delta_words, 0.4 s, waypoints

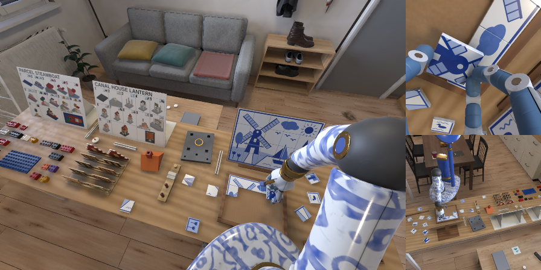R 315 727 241, 1 100 -1, 26 1 96, 32, tips 0 -57 148, 6 4 146, -7 3 146. Base. Head 45 54. Camera 789, 0 81 59, 100 0 0

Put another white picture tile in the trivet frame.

R left 104 down 6 near 21 tipleft 1 close 15t500503501i496497497m505498498 B500500500
